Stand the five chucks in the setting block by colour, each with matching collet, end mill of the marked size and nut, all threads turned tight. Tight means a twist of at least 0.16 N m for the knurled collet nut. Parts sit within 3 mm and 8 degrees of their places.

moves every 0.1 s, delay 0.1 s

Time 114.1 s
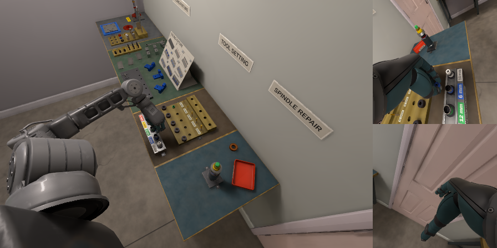C556 R589575165499600500589501546096t515488623i521606624m504606625r487607622e543592096 L463671356500600500416500554007t515466624i524444626m506445625r490458556e386615306 E563556

hold
L500500501
hold
hold
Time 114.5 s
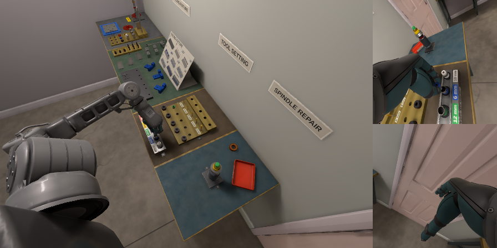C556 R589575165499600500589501546096t515488623i521606624m504606625r487607622e543592096 L462672356500600500416500554007t515466624i524443626m506445625r490458556e386615305 E563556

L500503501497500501500
L500507501494500501500
L500510501495500501500
L500512500
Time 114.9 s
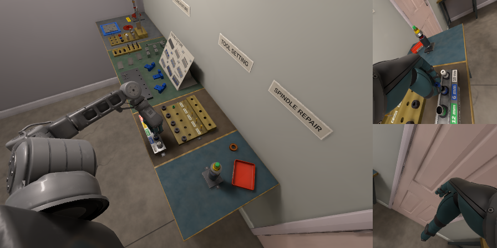C556 R589575165499600500589501546096t515488623i521606624m504606625r487607622e543592096 L462674356499600494416502554007t515466624i524443626m506445625r490458556e387615307 E563556

L500511500
L501509501
L500507501
L500505501
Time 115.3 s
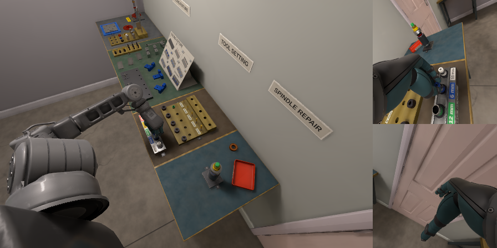C556 R589575165499600500589501546096t515488623i521606624m504606625r487607622e543592096 L462678356499600494416502554007t515466624i524443626m506445625r490458556e388616308 E563556

hold
Li497510496m499503499r500499500
hold
hold
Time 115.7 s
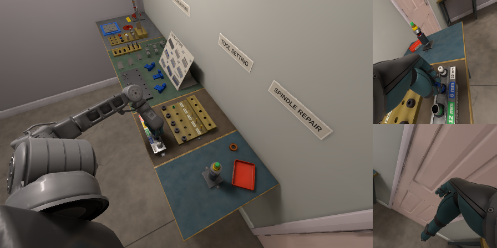C556 R589575165499600500589501546096t515488623i521606624m504606625r487607622e543592096 L462679356499600494416502554007t515466624i524443626m506446624r490457556e388617308 E563556

L500501500500499500500t501493498i499505498m500501499
L500501500500498500500t500499500i501500500m501500500r500501500
L500500500500498500500t500502500i500498500m501497500
L500498500t500504500i500496500m500495501
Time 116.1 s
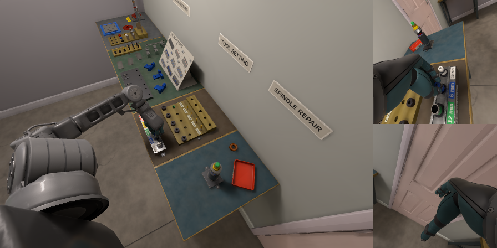C556 R589575165499600500589501546096t515488623i521606624m504606625r487607622e543592096 L462679356499600494415502553010t515468625i525442626m506445624r490457556e388617307 E563556

L500491501500499500500t500509500i500487500m500488501r500501502
L502484505i500489499m500489501r500501505
L507484518500498500500t500503500i500494499r500502507
L512490532501496500500r500502506
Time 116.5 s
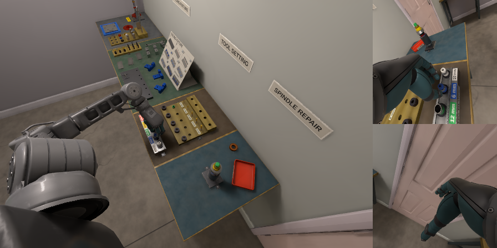C556 R589575165499600500589501546096t515488623i521606624m504606625r487607622e543592096 L463674359499600494414502551029t515476625i524431625m506433625r490459560e389616309 E563556

L516499544501494500500i500501500r500501505e520497531
L518507549502493500500e525497534
L520510552502493500500
L520511551502493500500
